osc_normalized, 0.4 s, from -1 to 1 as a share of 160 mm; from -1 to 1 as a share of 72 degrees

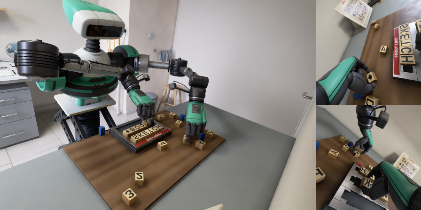R 455 35 63, 22 -3 -98, 98 -2 22, 14, tips 15 26 124, 16 66 125, 7 45 63, -10 43 56, -22 42 51. L 609 118 40, -5 6 -100, -63 78 7, 22, tips 15 -21 125, 15 -73 126, 6 -43 74, -10 -40 66, -21 -39 60. Base. Camera 910 -423 429, -60 68 -41, 71 69 10

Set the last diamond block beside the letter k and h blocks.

[-0.012, -0.017, -0.040, -0.003, 0.046, 0.000, 1.00, 0.000, 0.000, 0.000, 0.000, 0.000, 0.000, 0.000, 0.000, 0.000, 0.000, 0.000, 0.000, 0.000, 0.000, 0.000, -0.002, -0.003, -0.018, 0.000, 0.000, 0.000, 1.00, 0.001, -0.021, -0.006, 0.002, 0.021, -0.006, 0.000, 0.000, 0.000, 0.000, 0.000, 0.000, 0.000, 0.000, 0.000, 0.000, 0.000, 0.000]
